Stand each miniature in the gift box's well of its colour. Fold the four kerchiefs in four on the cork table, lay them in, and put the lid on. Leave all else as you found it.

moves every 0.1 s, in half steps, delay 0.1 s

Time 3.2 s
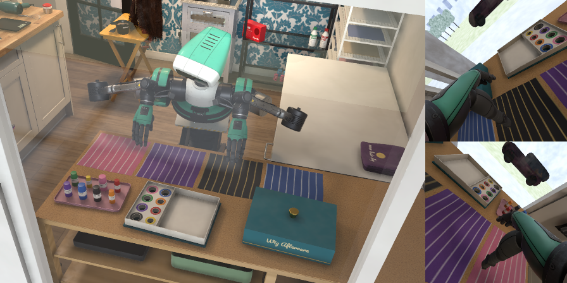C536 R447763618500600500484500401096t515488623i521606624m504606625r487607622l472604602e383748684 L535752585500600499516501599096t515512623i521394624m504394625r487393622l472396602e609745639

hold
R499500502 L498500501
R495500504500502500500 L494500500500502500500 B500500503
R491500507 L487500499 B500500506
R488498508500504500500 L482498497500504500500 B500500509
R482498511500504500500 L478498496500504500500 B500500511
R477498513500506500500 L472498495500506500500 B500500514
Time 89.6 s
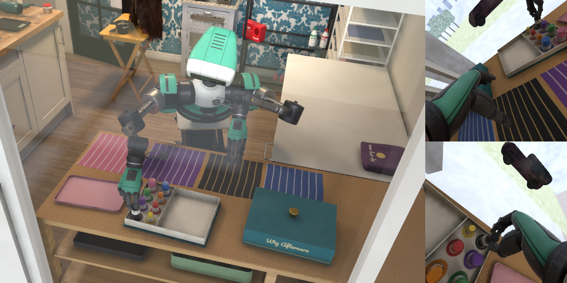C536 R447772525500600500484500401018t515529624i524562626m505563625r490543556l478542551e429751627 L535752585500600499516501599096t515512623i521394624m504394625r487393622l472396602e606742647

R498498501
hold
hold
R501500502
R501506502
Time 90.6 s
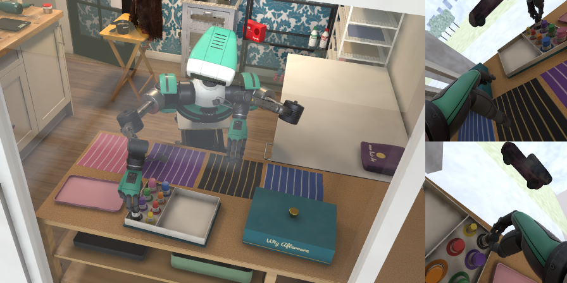C536 R447775525500600500484500401018t515529624i524562626m505563625r490543556l478542551e428752628 L535752585500600499516501599096t515512623i521394624m504394625r487393622l472396602e606742647

R501512502
R501508502
R500502500
hold
hold
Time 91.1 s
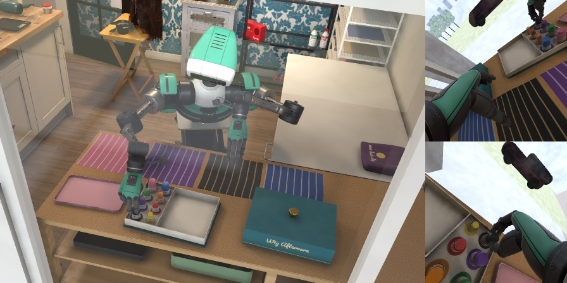C536 R447778525500600500484500401018t515529624i524562626m505563625r490543556l478542551e427753628 L535752585500600499516501599096t515512623i521394624m504394625r487393622l472396602e607742647

Rt503514496i498490496m501495498
hold
Rt502507498i499495498m500498499
Rt499500500i500500501m499500500
Rt499499500i500501500m499501500
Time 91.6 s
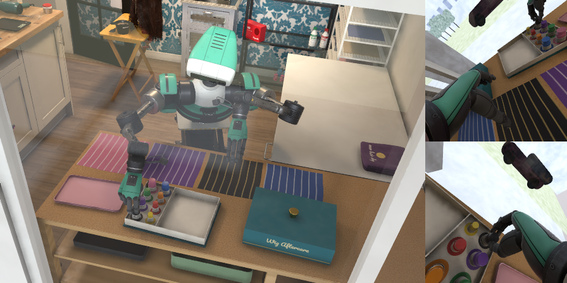C536 R447778525500600500484500401019t516528624i524562625m506563625r490543556l478542551e427753628 L535752585500600499516501599096t515512623i521394624m504394625r487393622l472396602e607742647

Rt499499500i500501500m500502500
R501500502t500498500i500502500m500502500
Rt500498500i500503500m500503500
Rt500494500i500509500m500507500r500498504l500499503
Rt500496500i500507499
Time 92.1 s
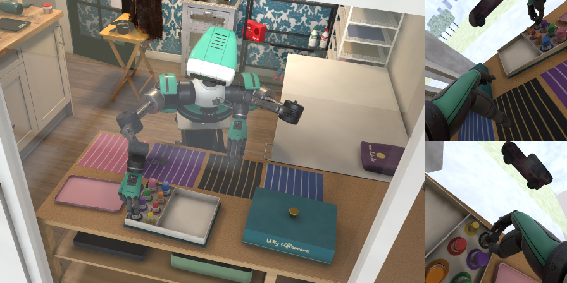C536 R447778525500600500484500401026t515525624i524566626m506566625r490543556l478542551e427753628 L535752585500600499516501599096t515512623i521394624m504394625r487393622l472396602e607742647

Rr500498507l501498506
Rl500499504
Rr500500504l500500503
Rr500500502l500500502
Rr500500502
hold
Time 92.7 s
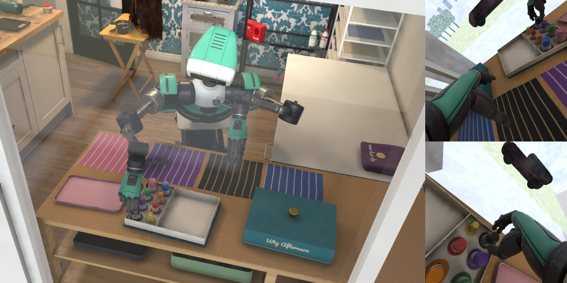C536 R447778525500600500484500401035t515522624i524572625m506572625r490541565l478540558e427753628 L535752585500600499516501599096t515512623i521394624m504394625r487393622l472396602e607742647

Rl501500501
R501494502r500500501
R504466505
R510438512
R526430528
R538446541
R530470533
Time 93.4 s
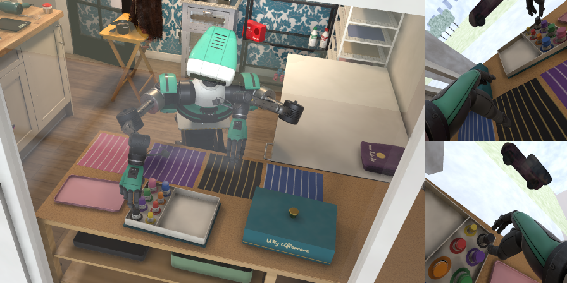C536 R449769527500600500484500401035t515522624i524572625m506572625r490541566l479540559e427750628 L535752585500600499516501599096t515512623i521394624m504394625r487393622l472396602e606742647

hold
hold
hold
R501498502
hold
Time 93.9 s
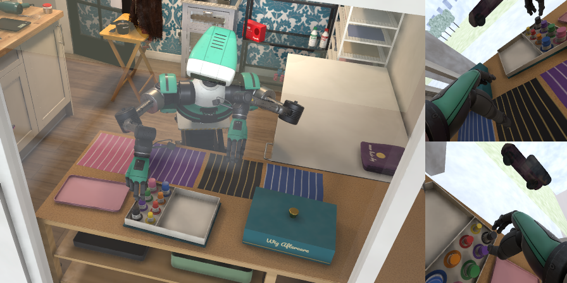C536 R453765531500600500484500401035t515522624i524572625m506572625r490541566l479540559e426750629 L535752585500600499516501599096t515512623i521394624m504394625r487393622l472396602e606742647

Li501500500r500508501l500502501
Li502500500m501500500r500538496l502520507
Li502500500m502500500r502563471l505551498
Lr502553450l507561471
Lr502525452l505540452
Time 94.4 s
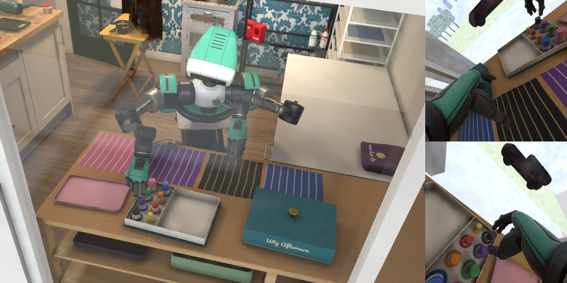C536 R453765532500600500484500401035t515522624i524572625m506572625r490541566l479540559e426750629 L535752585500600499516501599096t515512623i523395624m505394625r487435615l474421609e607742647

Lr501504474l502513465
Ll500500486
Lr500500498l501500498
R507500509t500494500i500506500m501506500 L504502501500502500500t500495501i501509501m500506500r500500498l500499496
R519498524t500492500i500507500m501508500 L513506503500504500500t500489501i501514501m500511500l500499496
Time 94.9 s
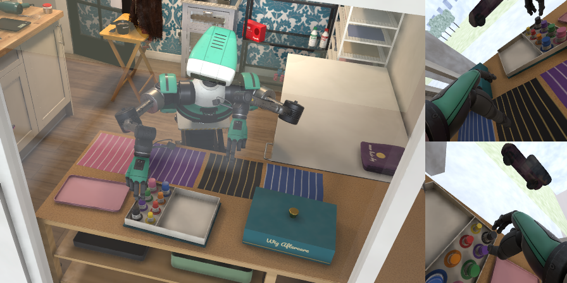C536 R453765532500600500484500401035t515522624i524572625m506572625r490541566l479540559e426750629 L535752585500600499516501599096t515512623i523394624m506394625r490460567l479462564e607742647

R535498542 L526510505500506500500t500489501i500514500m500512500
R549496557500498500500 L535512507500508500500t500487500i500511500m500512500
R558498567 L541516507500510500500t500488500i500512500m500512500
R562498572500498500500e478504512 L544518509500510500500t500488500i500506500m500512500
R562496572 L544518509500510500500t500494500i500505500m500505500
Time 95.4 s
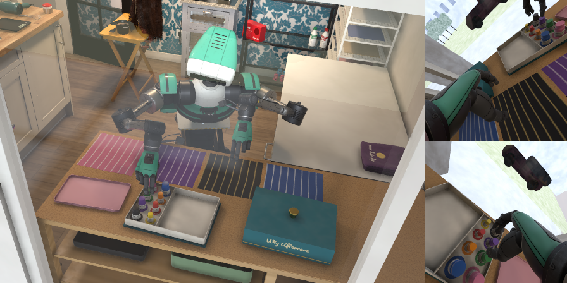C536 R462765542500600500485500401050t515514624i524579625m507580625r490541566l479540559e421752631 L541755586500600499522501598067t515495624i524415625m506411625r490460566l478461560e612745651

R560496573502498499500 L544516509501510502500t500496500i500503500m500505500
R560496573 L543516507500510500500t499500500i500501500m500501500
R560498573502498499500 L543518507502510499500t500492500i500504500m500505500r500499499l501500499
R562498572 L541520507502512499500t500499500i500501500m500502500r500499500l501500500
R561498570502498499500 L541522507502512499500t500495500i500503500m500503500
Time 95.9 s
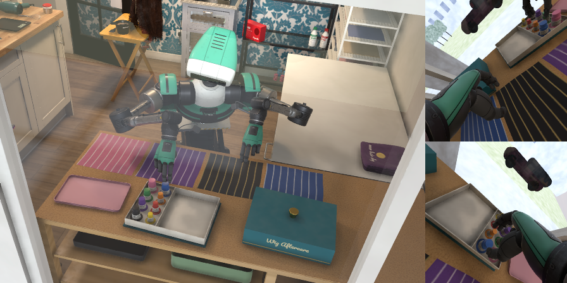C536 R477764560500600499486499401050t515514624i524579625m507580625r490541566l479540559e419753633 L552760587500600499530501595052t515487624i524420625m506420625r490460565l479461560e621750658

R561498570502498499500 L540524508500512500500t500501500i500499500m500499500r500500501e528512534
R561502570 L536528509501512502500e529512536
R563508570502496499500e516490491 L531532508501510502500
R562518568502496499500e512480492 L525540508
R559522564502496499500e511468495 L520540505
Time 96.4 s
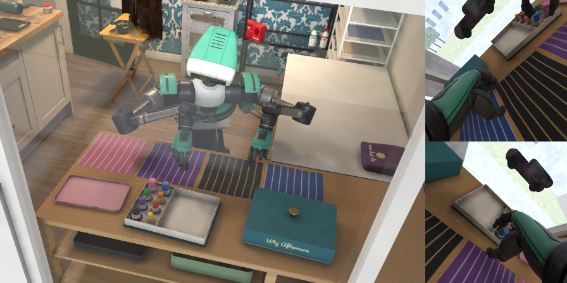C536 R492765578500600500487500401050t515514624i524579625m507580625r490541566l479540559e422753631 L562766589500600500540500592049t515485624i524421625m506420625r490460566l479461560e627754666

R559532564502496499500e514478492 L514544506
R559536563502494499500e520480490 L508544506
R558540561e525486487 L506546507
R556540559500496500500e530478488 L502546506
R555546557500494500500e534486487 L502546506
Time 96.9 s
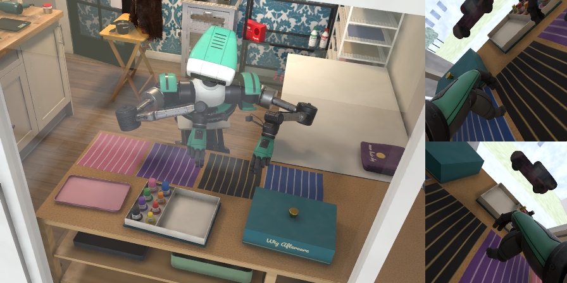C536 R507773593500600500491500400050t515514624i524579625m507580625r490541566l479540559e426748628 L565777591500600500540500592050t515485624i524421625m506420625r490460566l479461560e631758671

R546550547 L500544506
R530558533 L502540506
R515554517 L501532504
R506544507 L499524502
R501528502 L499514502
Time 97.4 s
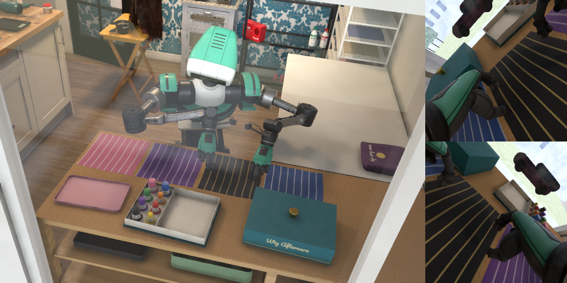C536 R517786603499600500493500400050t515514624i524579625m507580625r490541566l479540559e433749626 L565788592500600500540500592050t515485624i524421625m506420625r490460566l479461560e632761674

hold
R500502500
hold
hold
R498504501 L500504500
R498508501 L500508500
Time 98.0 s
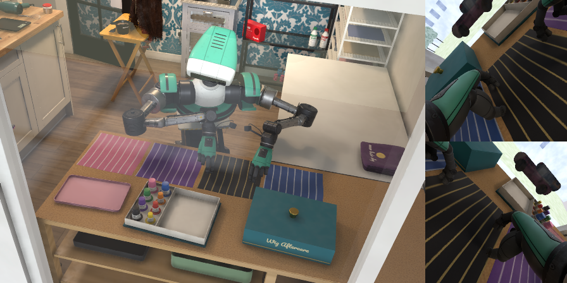C536 R517790603500600500493500400050t515514624i524579625m507580625r490541566l479540559e433751626 L565790592500600500540500592050t515485624i524421625m506420625r490460566l479461560e632762675

R500512500 L500512500
R500510500 L500510500
R501508502 L500508500
R501506502 L501504502
L501502502
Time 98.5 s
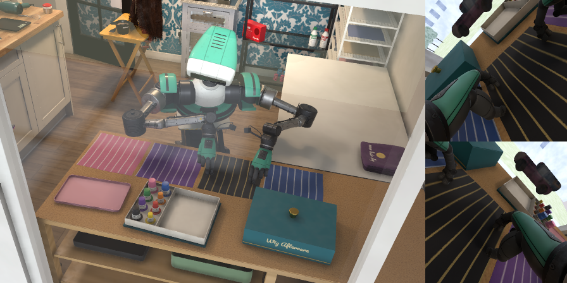C536 R517792603500600500493500400050t515514624i524579625m507580625r490541566l479540559e432752626 L565792592500600500540500592050t515485624i524421625m506420625r490460566l479461560e632763675

Lm501500500
hold
Lm501501500
hold
R498500501
R498502501 L498502501
R500504500
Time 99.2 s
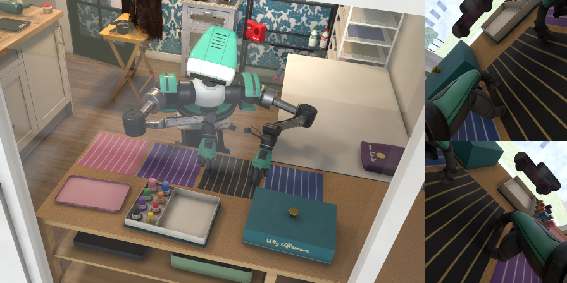C536 R517793604500600500493500400050t515514624i524579625m507580625r490541566l479540559e433752626 L565792592499600500540500592050t515485624i524421625m507420625r490460566l479461560e633763675

hold
Li500499500
Lm500501501
hold
Rt501504500i500497500m500498500 Lt500497500i500502500m500503500
Rt501506500i500495500m500496500 L501504502t500495500i500505500m500505500
Lt500495500m500505500
Ri500496500m500496500 Lt500495500i500505500m500505500
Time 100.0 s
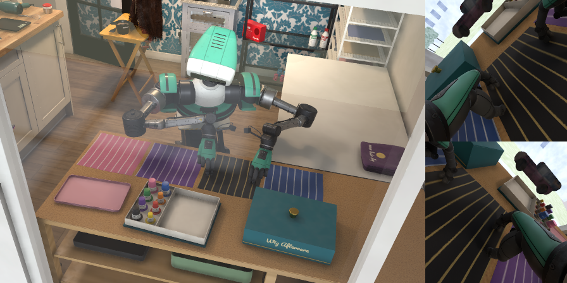C536 R517793604500600500494500400046t514515624i524576625m507577625r490541566l479540559e433753626 L565792592499600499540501592045t515482624i524424625m506421625r490460566l479461560e633763675

Rt500505500i500496500m500496500 Lt500496500i500505500m500500499
R499500498500500500500i500496500m500496500 Lt500496500i500505500
Ri500496501m500496501 Lt500496500i500505500
Rt501506500i500496501m500496501 Lt500496500m500500501
Ri500495500m500495500 Lt500495500i500506500m500499501
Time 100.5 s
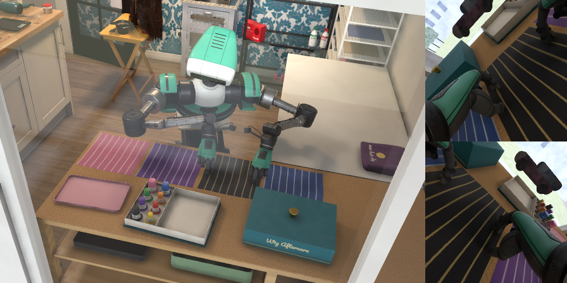C536 R517793603500600500494500400037t515519625i524570626m507571625r490541566l479540559e432753626 L565792592499600499540501592037t515477625i524428626m506422625r490460566l479461560e633763675

Rt500505500i499493500m500494500 Lt500495500i500501500
R501502502t500505500i499492500m500494500 Lt500495500
Rt500505500m500495500 Lt500495500
Rt500505500i500496499m500494500 Lt500496500
Rt500505500m500494500 Lt500495500
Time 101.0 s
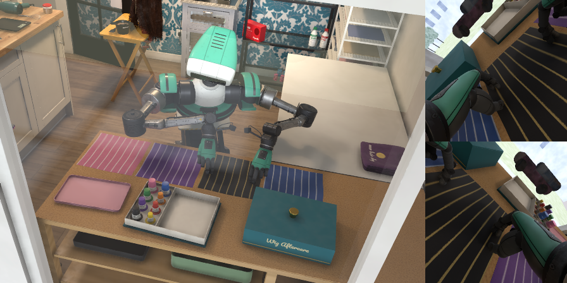C536 R517793603500600499493499400022t515527625i524565627m507563626r490541566l479540559e432752626 L565792592499600500540501592032t515471625i524428626m506421626r490460566l479461560e633763675

Rt500505500m500494500 Lt500494499
Rt500505500m500494500 Lt500494499
Rt500506500m500494500 Lt500497499i500503500m500501500
Rt500506499m500494499 Lt501491497i499507499m500505499r500500499l500500499
Rt500507499m500493499 L500504500t501485495i499510498m500509498r500500497l500500497
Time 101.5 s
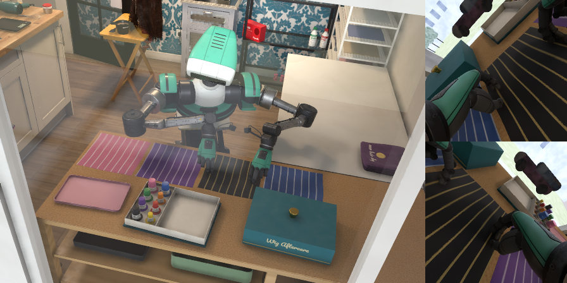C536 R517793603500600500493500400010t515534625i524563626m507555626r490541566l479540559e432753626 L565792592499600500540501592026t515466624i524429626m506421625r490460566l479461560e633763675

Rt500505500m500494500 Lt502481493i499512497m500510498
Rt500504500m499494500 Li499511497m500507498r500500497l501500497
Rt500504500m499499499 Lt499510505i500501501m500501502r500500503l500500502
Rt500506500 Lt498513506i501500502m500501502
Lt498510505m500502502r500500503
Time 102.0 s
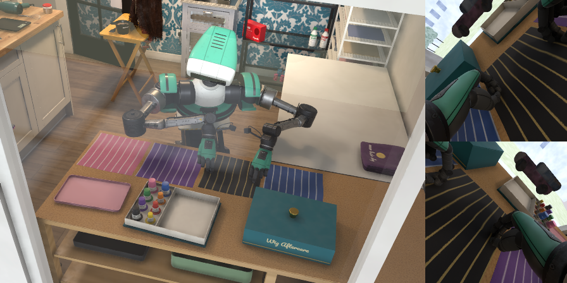C536 R517793603500600500494500400001t515540625i524563626m506550626r490541566l479540559e432752626 L565793592499600500540500592005t516455622i523439624m506431624r490460564l479461558e633763675

Rt500505500 Lt499500501i500503500m500504500
Rt500504498i499497499m500498499 Lt500496500i500505500m500505500
R500500500t501511495i499493498m500494497r500500498l500500499 L500500500500500500500t500495500i500505500m500505500
Rt501521492i498488497m499488495r500500497l500500497 Lt500494500i500505500m500505500
Rt501522491i499489497m499487494 Li500506500m500505500
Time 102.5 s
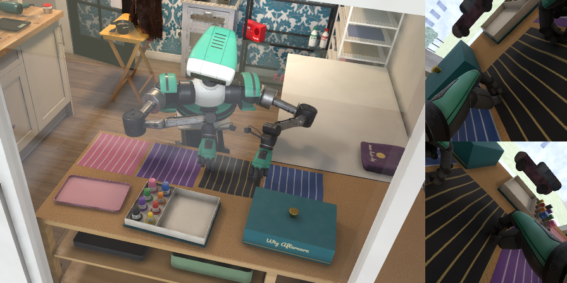C536 R517793604500600500494500400000t517546624i523558624m507550625r490541565l479540558e433753626 L565792592499600500540501592003t515458625i524443626m506437625r490460566l479461559e633763675

Rr500500497l501500498 Lt500496500i500506500m500505500
Rr500500497l501501498 Li500507499m500505500
Rm501498499r500500497l501501498 Li499507498m500505500
Rt502512494r500500497l500500498 Lm500505500
Rr500500497l500500498 Lm500506499
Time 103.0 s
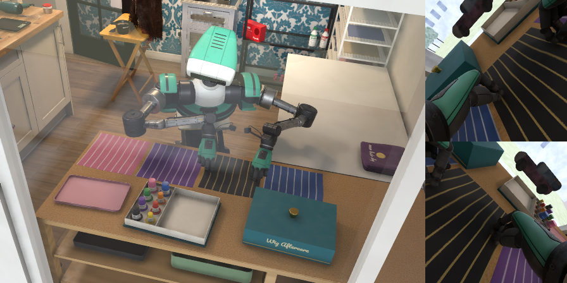C536 R517793604500600500494500400000t516555621i525558625m505540621r490541561l479540554e433753626 L565792592499600500540501592000t514455625i525449626m506444626r490460566l479461559e633763675

R500496500t501507496i498492497m500502500l500500498 L501498502m500506499
R500490500t499498499i499497499m500506502r500501497l500501498 L501494502502500499500m500506499
R500486500t498493501i499500500m500509503l500501498 L501490502m500506499
R500486500t498493501r499502499l500501500 L500490500t501493498m499503499
Rr499501502l500500502 L500492500t502484494i498507497m499506496r500500498l500500499
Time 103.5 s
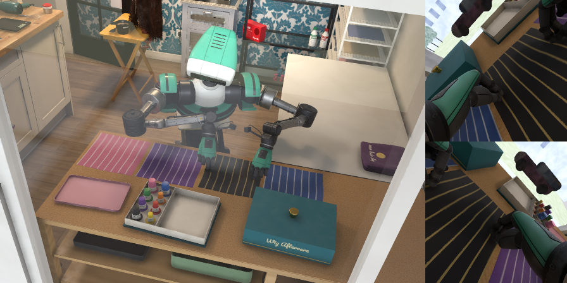C536 R517791604500600500494500400000t517552621i525559625m505542620r490541557l479541551e433752626 L565791592500600501540500592000t514457626i525450626m507448626r490460566l479461559e632763675

Rm500507504 Lt503476491i496510496m498510494r500500497l501500497
Rt498495502r500500502l500499502 Lt500499499i499499500m500501499r500500497
Ri500499500r500499502 Lt501502500r500499498
Rl501499501 Lr500500501l500500501
Rt498495501 Lt501493497i499504499m500505498r500499499l500499500
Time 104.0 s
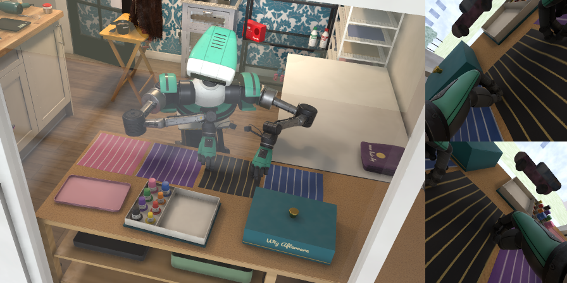C536 R517790603500600500494500400000t517551621i525560626m505543621r490541560l478540554e433752626 L565791592500600500540500592000t514457625i524449626m506448626r490460563l479461557e632762675

Lt501496498i499502499m500503499r500499498l500499499
R499500502t498495501 Lt501497499r500500499l500500499
Lt501498499i500501499m500502499r500500501l500501501
hold
Lt501496499r500500502
Ri499498500 Ll500500501
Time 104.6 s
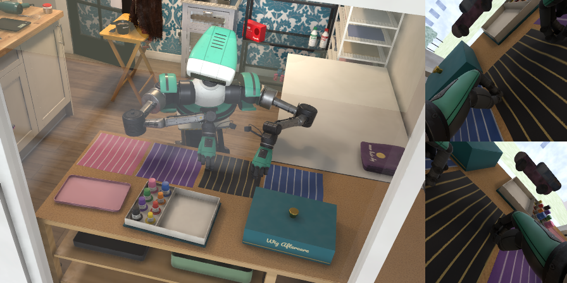C536 R517790604500600500494500400000t517550621i525559626m505545622r490541560l479540554e433752626 L565791592500600500540500592000t514459625i523452625m507449625r490459563l479461557e632762675

Ri499498499
Lt501497499
Rm499505503 Li501498501m499501500
Rt498484504i501508502m499517506r500500501l500500501 Lt500509501i503487503m500489502
Rt498463506i502525503m500535508r500500502l500499503 Lt500533502i504465504m501468504r500500501l500500501
R500500500t498445502i501538501m500550503r500500504l500499504 Lt500550499i501453501m500450500r500500502
Rt500455498i499537497m501544498r500501503l500499504 Lt501543496i501457497
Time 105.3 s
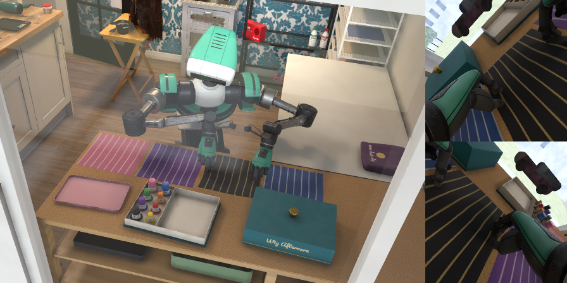C536 R517790604500600500494500400033t515525626i526575628m504570629r490541562l478539556e433752626 L565791592500600500540500592034t514479627i527432629m507428629r491459565l478461559e632762675

Rt500472496m501527496r500500502l500500502 L500502500i497476496m499476496
R501502502m501512497r500500502 Li498487497
Ri499503499 Lm500496499
Rr500499501 L499500502498500501500t500501500
R500500500498500501500t500501500m501500500
